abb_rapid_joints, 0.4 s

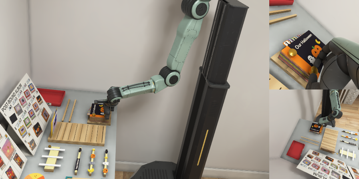R joints -21 5 76 -37 -92 106, 490 16 51, -1 -3 -100, 12 -99 3, 10, tips 22 36 129, 24 75 131, 8 55 76, -14 52 68. Torso joints 804. Base. Camera 508 1598 1071, -10 -88 -46, -99 4 12
MoveAbsJ [-20.6,4.9,76.2,-37.2,-92.0,106.1], vmax, fine, tool0;
g_MoveTo 9.8;
Set_thumb [22.3,35.7,128.9];
Set_index [24.2,74.5,130.7];
Set_middle [7.8,54.5,75.8];
Set_ring [-13.7,51.5,67.6];
Set_torso [804.3];
Set_base [0.0,0.0,0.0];

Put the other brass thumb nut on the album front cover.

MoveAbsJ [-17.3,-6.4,88.9,-37.6,-68.8,74.4], vmax, fine, tool0;
g_MoveTo 15.1;
Set_thumb [22.3,31.5,127.8];
Set_index [24.3,77.4,129.6];
Set_middle [7.8,54.0,77.7];
Set_ring [-13.7,50.5,69.5];
Set_base [-0.2,0.0,0.0];
